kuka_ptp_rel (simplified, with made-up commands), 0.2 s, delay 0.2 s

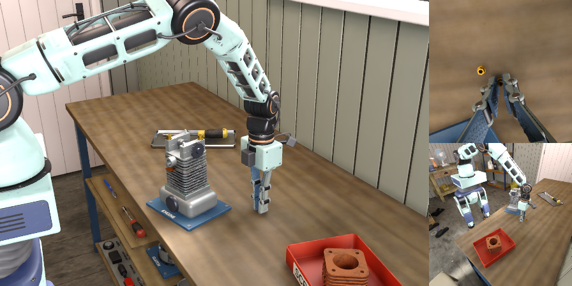R joints 2 69 24 77 -36 41 24, 595 130 23, 0 0 -100, 20 -98 0, 9. Torso joints 453. Base. Camera 97 -823 680, 33 85 -41, 93 -38 -3

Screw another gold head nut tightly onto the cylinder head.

PTP_REL {A1 0.24, A2 -1.07, A3 0.34, A4 0.79, A5 0.06, A6 0.38, A7 -0.61}
GRIP(0.0)
